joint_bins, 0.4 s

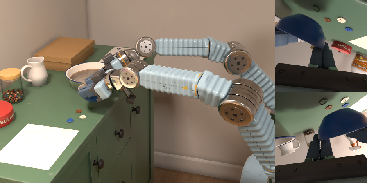R joints -42 47 -27 52 22 33 -12, 732 109 85, 74 49 -47, -47 87 17, 7. L joints -3 20 9 77 -21 26 15, 715 192 86, 85 -21 -48, 9 96 -26, 6. Torso joints 241. Camera 136 1382 717, 29 -85 -43, -95 -31 -1

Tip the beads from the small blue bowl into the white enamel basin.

128 128 128 128 128 128 128 1 127 128 127 128 127 128 129 88 128
